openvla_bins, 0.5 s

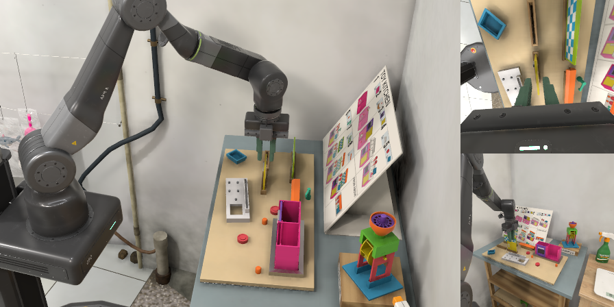R 94 5 1668, 0 81 58, 99 6 -9, 20. Base. Camera 1090, 0 -81 -58

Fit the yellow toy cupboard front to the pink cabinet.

128 143 139 128 128 128 46 128 128 128
